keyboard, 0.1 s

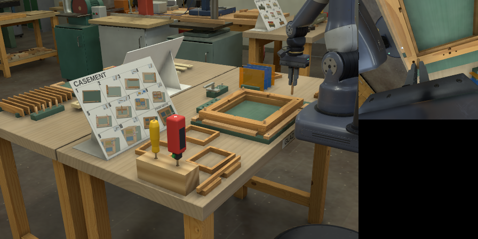R 459 508 1622, -1 100 0, -79 -1 61, 8. Base. Camera 642, -2 38 93, 100 4 0

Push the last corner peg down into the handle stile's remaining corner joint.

> d7 f3 s1 x8
